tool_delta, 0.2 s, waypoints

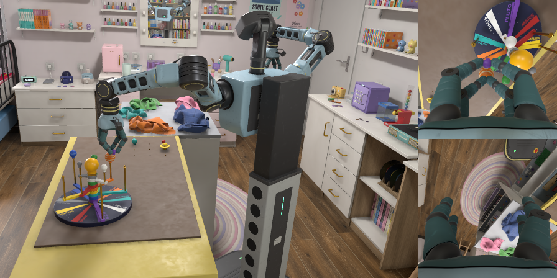R 351 394 2088, 0 100 0, -76 0 -65, 112, tips 19 -66 131, 19 66 131, -19 66 131, -19 -66 131. L -318 542 1275, 0 100 2, -85 1 -53, 10, tips 19 13 131, 19 -14 131, -19 -7 131, -19 4 131. Base. Camera 766, 2 36 93, 100 -5 0

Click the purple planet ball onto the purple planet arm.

R500500500500500500500i500500500m500500500 L562549507499501490490t500493497i500512496m500510495r500490495 B500500500
